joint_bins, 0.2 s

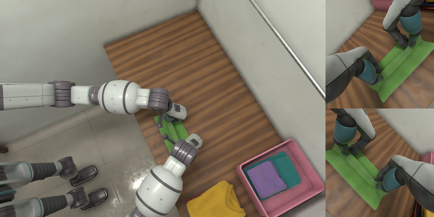R joints 42 23 -31 92 27 -82 15, 700 -144 42, -25 -6 -97, 94 24 -25, 0, tips 22 47 154, 33 66 156, 6 66 155. L joints 44 12 -36 88 21 -84 17, 702 15 42, -24 8 -97, -92 30 25, 0, tips 20 -46 154, 28 -66 156, 6 -62 154. Torso joints 534. Base. Camera 527 -260 1148, 14 30 -94, 90 -43 0

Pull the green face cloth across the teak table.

125 129 129 132 126 134 129 68 126 94 136 130 157 133 128 146 131 125 129 128 132 125 132 129 76 125 162 135 128 101 132 128 104 131 128 128 128 128
